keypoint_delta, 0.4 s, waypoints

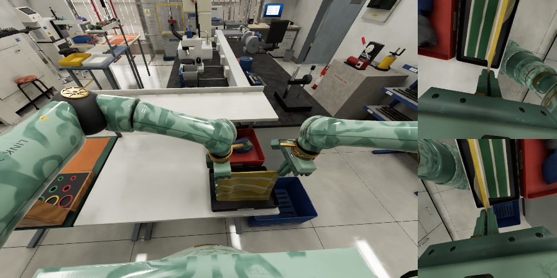R 269 462 252, -11 99 -1, -5 1 100, 3. L 47 460 243, 10 100 0, 5 0 -100, 3. Base. Head -3 48. Camera 686, 0 74 67, 100 0 0

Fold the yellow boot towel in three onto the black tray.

R499500519501500496500500505 L499501519499501496499501505 B500500500 E499500
